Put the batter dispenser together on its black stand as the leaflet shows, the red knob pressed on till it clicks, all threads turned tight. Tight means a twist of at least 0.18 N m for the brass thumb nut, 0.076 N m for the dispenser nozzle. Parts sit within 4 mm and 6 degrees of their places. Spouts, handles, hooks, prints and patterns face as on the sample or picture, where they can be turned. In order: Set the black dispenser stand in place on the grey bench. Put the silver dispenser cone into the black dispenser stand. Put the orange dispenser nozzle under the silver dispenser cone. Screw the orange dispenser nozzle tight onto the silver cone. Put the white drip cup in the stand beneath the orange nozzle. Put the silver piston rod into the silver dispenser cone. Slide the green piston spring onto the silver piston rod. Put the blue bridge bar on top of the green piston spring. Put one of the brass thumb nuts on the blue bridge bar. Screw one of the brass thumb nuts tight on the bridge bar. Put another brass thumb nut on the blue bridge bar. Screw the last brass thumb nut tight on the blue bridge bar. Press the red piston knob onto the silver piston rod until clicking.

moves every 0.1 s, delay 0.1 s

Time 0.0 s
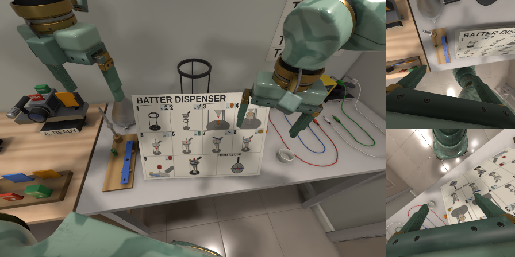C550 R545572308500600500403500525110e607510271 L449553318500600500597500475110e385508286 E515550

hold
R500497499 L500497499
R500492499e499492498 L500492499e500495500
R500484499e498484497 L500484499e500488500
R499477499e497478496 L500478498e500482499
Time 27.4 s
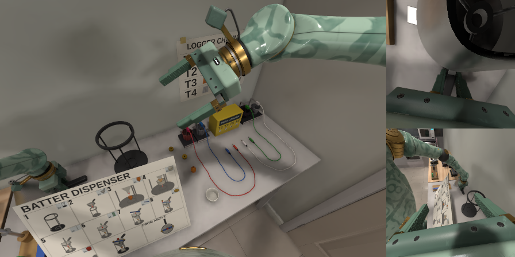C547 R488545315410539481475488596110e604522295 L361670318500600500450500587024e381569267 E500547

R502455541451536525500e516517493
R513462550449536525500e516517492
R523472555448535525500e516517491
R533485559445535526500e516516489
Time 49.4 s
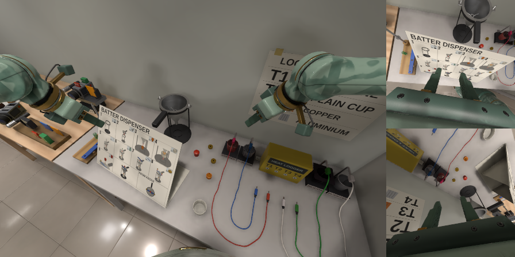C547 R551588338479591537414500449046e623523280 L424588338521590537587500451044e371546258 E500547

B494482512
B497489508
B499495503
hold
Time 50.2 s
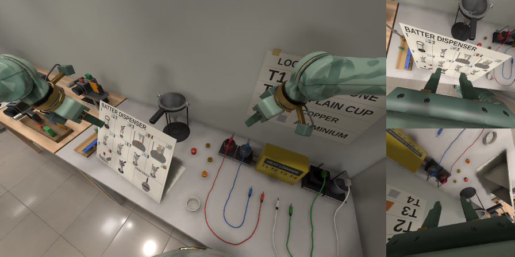C547 R551588338479591537414501449046e622523280 L424588338521590537587500450044e371546259 E500547

hold
hold
L525499498499497500500
L552498497498495500500
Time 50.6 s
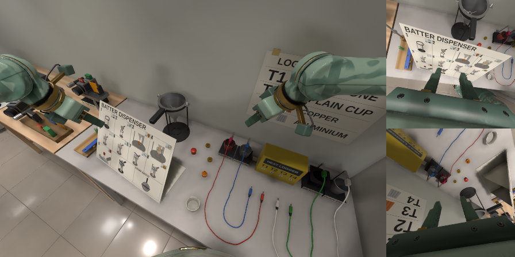C547 R551588338479591537414501449046e623523280 L425588338521591537587500451044e372547262 E500547

L563497497497494501500
L563497497497494500500
L560497497498494500500
L560497496498494500500
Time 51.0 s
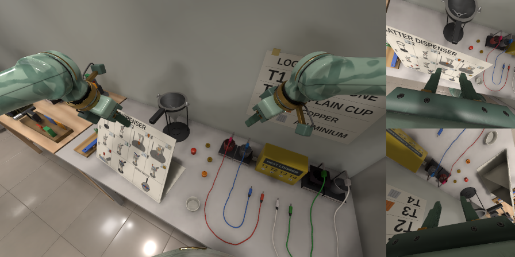C547 R551588338479591537414501449046e622522280 L451587337517592535591498459044e384548281 E500547

L560497496497494500500
L562498496497494500500
L562498496497494500500
L560498496498494500500
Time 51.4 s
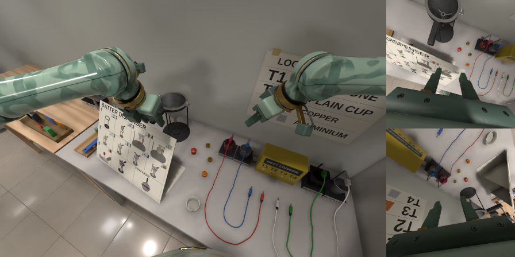C547 R551588338479591537414501449046e622523280 L478586336513593533595498468044e406544298 E500547

L557500496498494500500
L553504496498494500500
L546513497498494500500
L537522498498494500500e538514506
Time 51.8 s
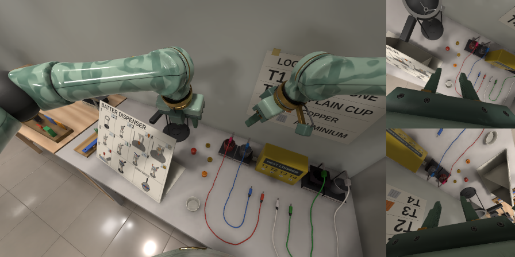C547 R551588338479591537414501449046e622523280 L502588335509594532597498477044e429541306 E500547

L528531498498494499500
L521537498499494499500
L515544498499494500500
L510551499498493500500
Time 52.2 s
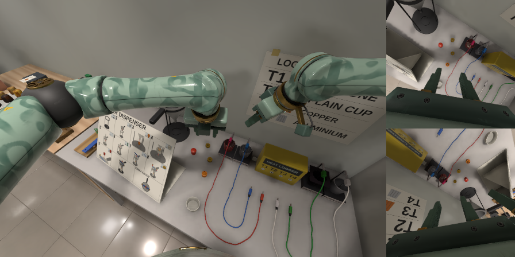C547 R551588338479591537414501449046e622523280 L514602335506595530599498486044e441551307 E500547

L505556499498493500500
L501558499498494500500
L499561499498494500500
L498563499499493500500
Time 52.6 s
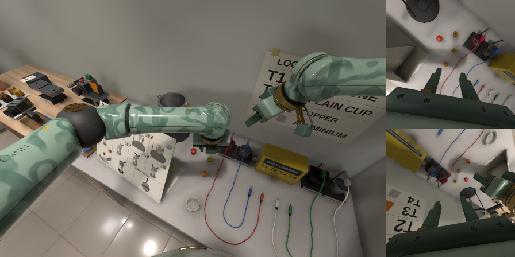C547 R551588338479591537414501449046e622523280 L516626335502596528600499496044e446565303 E500547

L499561499499494500500
L498561498499494500500
L498553498499496500500
L498543499500498500500
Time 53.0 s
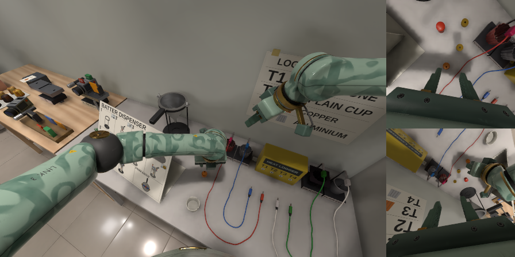C547 R551588338479591537414501449046e622523280 L516652335499596526600500505044e453578296 E500547

L498525499500499500500
L498509499
hold
hold
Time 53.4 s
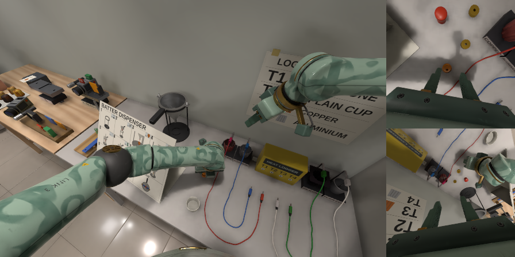C547 R551588338479591537414501449046e622523280 L516661335498597526600500506044e455582294 E500547

hold
hold
L495506504
L491513507
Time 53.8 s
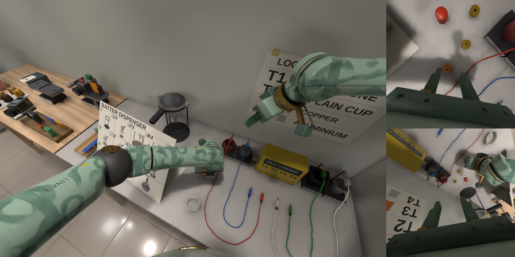C547 R551588338479591537414500449046e622523280 L515661335498597526600500506044e455582294 E500547

L493518505
L497518502
L500514500
L501509499
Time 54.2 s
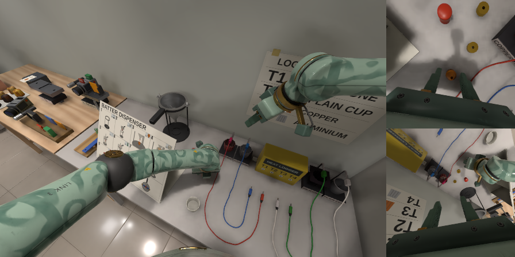C547 R551588338479591537414501449046e622523280 L513669337498597526600500506044e457585291 E500547

hold
hold
hold
L500500500500500500477
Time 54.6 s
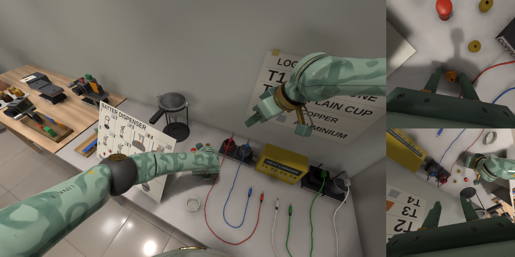C547 R551588338479591537414501449046e622523280 L513671337498597526600500506044e458585291 E500547

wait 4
L500499499500500500494
hold
hold
hold
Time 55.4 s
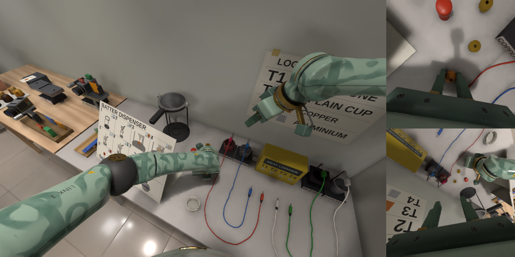C547 R551588338479591537414501449046e622523280 L513671337498597526600500506025e458585291 E500547

hold
Le498510494
Le497518488
L499500501e499519485
L498500501e501517484
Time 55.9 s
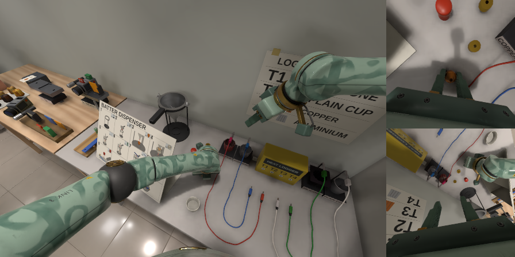C547 R551588338479591537414500449046e622522280 L513670337498597525600500506025e457591286 E500547

Le503515484
Le505514483
L499500500501499500500e507514483
Le508512483
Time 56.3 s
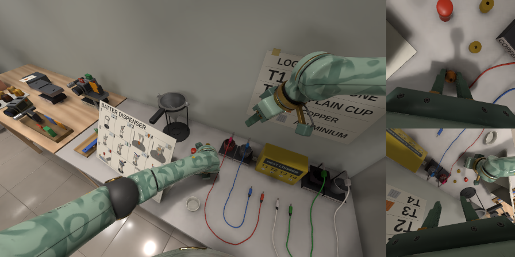C547 R551588338479591537414500449046e622523280 L513670337499597526600500506025e459597279 E500547

L499500500e507508488
Le504504495
hold
hold
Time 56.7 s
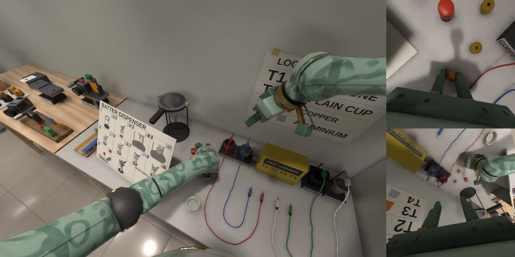C547 R551588338479591537414500449046e622523280 L513670337498597526600500506025e461599276 E500547

hold
R485495497501489504500 L501481498501499497500
R470491494502477507500 L502462497502498493500
R464490493502473508500 L502450494505497486500
R464489493502473509500 L503444491508495481500
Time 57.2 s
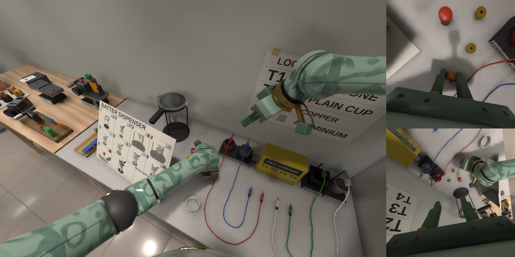C547 R542586337465588532427496432046e622525281 L514660336505596529599492508025e453603273 E500547

R466489492503474510500 L501442490508494479500e467514484
R467489492504474510500 L500441491507495478500e470509487
R467489493506475511500 L497442494506498479500e472506489
R465488493508475513500 L492441496505500479500e473502493
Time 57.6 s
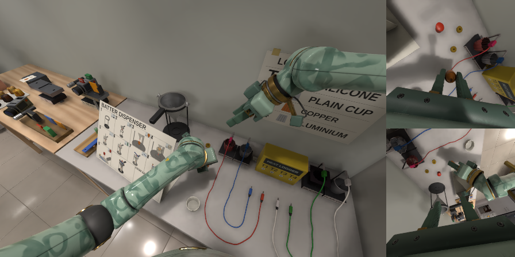C547 R528581333443581517460492409046e619530285 L515635331532586540591460511025e440608267 E500547

R466489493508476513500 L487442499504502480500
R468492493508478512500 L483442501502505481500
R471500495506483509500 L481442501499507483500
R475506496504489506500 L481442501496509486500
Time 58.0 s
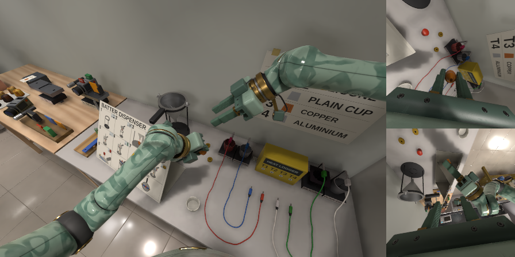C547 R513577330426567503494498400046e614539290 L509610330556571541577436506025e428606268 E500547

R485506498502495503500 L481444500495511488500
L482447499495511489500
L489466499496507492500
L496486499
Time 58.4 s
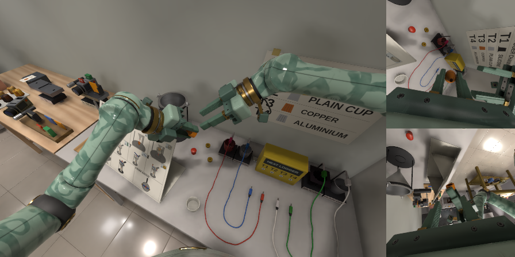C547 R508579330424564499501500400046e612541292 L501588330572563528566425501025e418597276 E500547

hold
hold
R492505497
R483511495
